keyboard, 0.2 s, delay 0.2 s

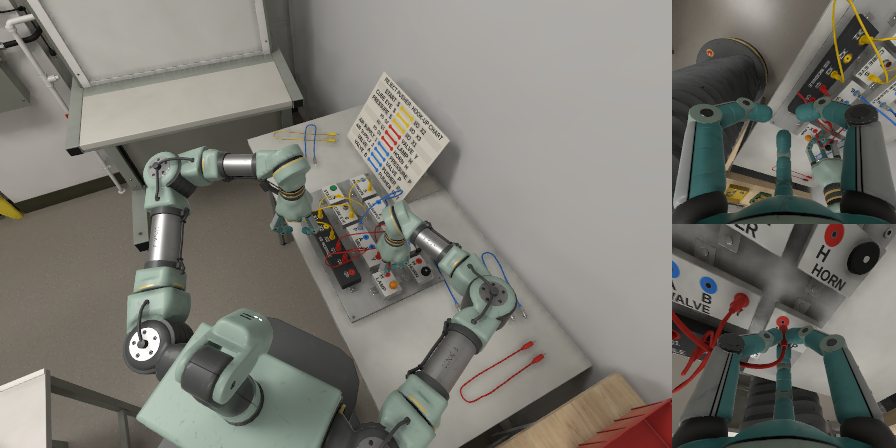R 163 961 518, 2 100 -2, 38 -2 -93, 6, tips 0 -11 144, 9 5 145, -10 6 145. L -99 795 542, 0 100 0, 6 0 100, 29, tips 0 23 133, 19 -11 132, -19 -11 133. Base. Camera 1044, 0 82 57, 100 0 0

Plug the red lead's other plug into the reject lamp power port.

R> a1 f3 s1 z15 thumb 0 2 -1 index 2 -2 1 middle 0 -1 1
